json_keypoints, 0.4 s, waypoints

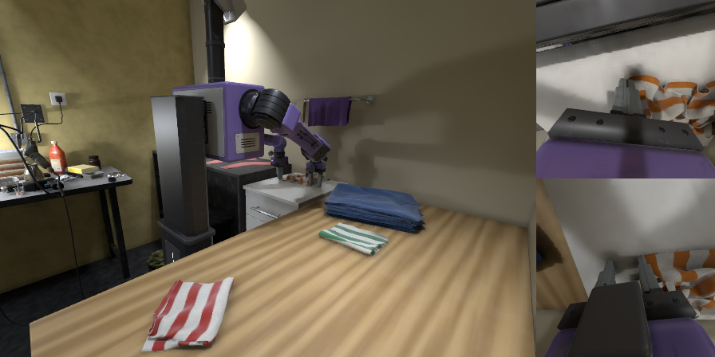R 609 -106 855, 0 -3 -100, -14 99 -3, 42. L 577 120 864, 5 -2 -100, 91 -40 5, 2. Base. Camera -505 -779 1230, 71 65 -26, 68 -73 1
{"right": {"points": [608.8, -101.9, 975.2, 613.5, -136.3, 856.2, 604.5, -74.9, 854.3]}, "left": {"points": [571.3, 122.8, 983.5, 587.2, 115.9, 864.3, 567.3, 124.8, 863.1]}, "base": [0.0, 0.0, 0.000]}

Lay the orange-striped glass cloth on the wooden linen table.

{"right": {"points": [609.0, -101.6, 973.2, 613.8, -136.6, 854.4, 605.0, -75.2, 852.2]}, "left": {"points": [574.0, 143.2, 983.3, 590.1, 136.1, 864.0, 569.4, 145.6, 862.8]}}
